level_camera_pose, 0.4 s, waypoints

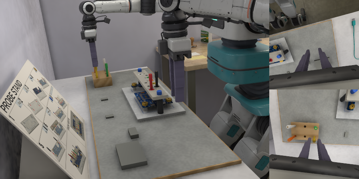R -221 330 1287, 0 100 0, 11 0 -99, 25. L 95 296 719, 0 100 0, 11 0 -99, 34. Base. Camera 461, -3 35 94, 100 9 0
R445583572500600500511500401025 L524574430500600500511500401034 B500500500

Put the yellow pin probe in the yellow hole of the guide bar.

R445587572500600500511500401025
